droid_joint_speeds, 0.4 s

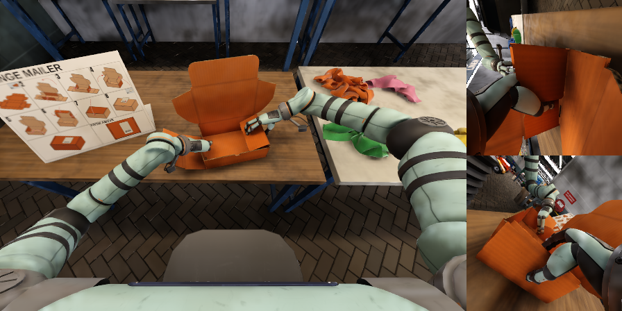R joints 73 47 -78 67 -48 67 67, 533 -91 858, -6 38 -92, -13 91 39, 60, tips 13 4 105, 17 76 106, 4 78 105. L joints 28 40 -33 115 57 -59 -35, 498 113 830, 66 3 -75, -5 100 0, 0, tips 15 -33 104, 18 -43 106, 3 -41 104. Torso joints 228. Base. Head 0 50. Camera 141 0 1337, 52 0 -86, 0 -100 0

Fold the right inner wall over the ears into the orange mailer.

[0.26, -0.11, -0.30, -0.05, -0.32, 0.03, 0.17, 0.37, 0.001, 0.005, 0.000, 0.000, -0.008, 0.000, 0.000, -0.009, 0.000, 0.00, 0.00, 0.00, 0.00, 0.00, 0.00, 0.00, 1.00, 0.000, 0.000, 0.000, 0.000, 0.000, 0.000, 0.000, 0.000, 0.000, 0.000, 0.000, 0.000, 0.000, 0.00, 0.00]
